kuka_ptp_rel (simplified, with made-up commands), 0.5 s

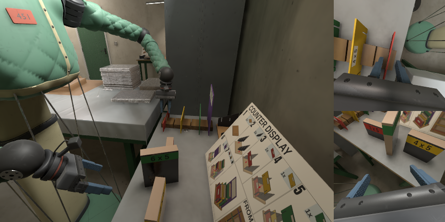R joints -33 27 -5 138 -146 57 -29, 415 -205 107, 54 45 -71, 72 -68 12, 110. L joints 55 70 -93 124 -113 56 -33, 509 308 97, 0 -25 -97, -100 -1 0, 34. Torso joints 928. Base. Camera 696 -494 500, -20 88 -44, 98 20 -4

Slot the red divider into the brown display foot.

R: PTP_REL {A1 0.00, A2 -0.02, A3 -0.04, A4 -0.12, A5 -0.01, A6 -0.11, A7 -0.06}
L: PTP_REL {A1 0.05, A2 -1.37, A3 -1.83, A4 -1.34, A5 -1.33, A6 -1.40, A7 0.77}
SET_torso({t1 1.1})
